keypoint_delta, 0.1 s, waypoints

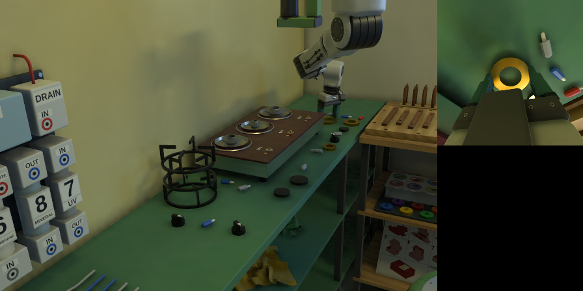R 443 641 1890, -7 99 12, 88 0 48, 75. Base. Camera 658, -2 37 93, 100 6 0

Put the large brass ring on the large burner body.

R470440486507499503490500495 B500499500
